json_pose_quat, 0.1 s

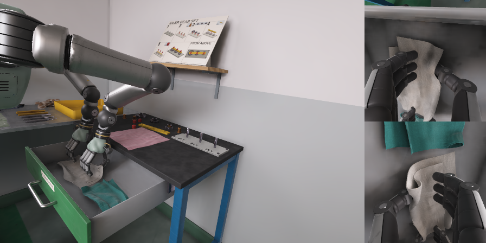R 330 -145 702, -25 6 -97, -95 20 26, 29, tips 0 -24 145, 23 22 146, 0 23 147, -23 22 146. L 365 13 699, -25 7 -97, 94 -21 -26, 28, tips 0 23 145, 23 -22 146, 0 -23 146, -23 -22 147. Base. Camera -159 -790 1153, 87 43 -25, 47 -88 11
{"right": {"position": [0.330, -0.145, 0.702], "rotation": [0.082, 0.625, -0.770, -0.102], "gripper": 0.029, "thumb": [0.000, -0.024, 0.145], "index": [0.023, 0.022, 0.146], "middle": [0.000, 0.023, 0.147], "ring": [-0.023, 0.022, 0.146]}, "left": {"position": [0.365, 0.013, 0.699], "rotation": [0.105, -0.774, -0.620, 0.076], "gripper": 0.028, "thumb": [0.000, 0.023, 0.145], "index": [0.023, -0.022, 0.146], "middle": [0.000, -0.023, 0.146], "ring": [-0.023, -0.022, 0.147]}, "base": [0.000, 0.000, 0.000]}

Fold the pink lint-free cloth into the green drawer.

{"right": {"position": [0.331, -0.146, 0.702], "rotation": [0.080, 0.625, -0.770, -0.101], "gripper": 0.034, "thumb": [0.000, -0.028, 0.145], "index": [0.023, 0.026, 0.147], "middle": [0.000, 0.026, 0.147], "ring": [-0.023, 0.026, 0.147]}, "left": {"position": [0.366, 0.013, 0.699], "gripper": 0.034, "thumb": [0.000, 0.028, 0.145], "index": [0.023, -0.027, 0.146], "middle": [0.000, -0.026, 0.146], "ring": [-0.023, -0.026, 0.147]}}
